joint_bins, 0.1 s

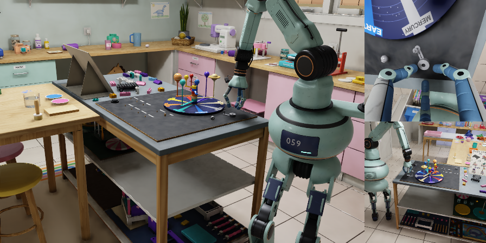R joints 117 42 120 35 31 86, -184 -383 825, 17 -2 -99, -57 81 -11, 37, tips 0 -27 147, 23 13 146, -23 14 147. Torso joints 260. Base. Camera 1372 286 1331, -80 -50 -34, -54 84 2

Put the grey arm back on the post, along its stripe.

121 126 131 113 120 154 68 128 128 128 128 128 128 128 128 128 128 128 128 128
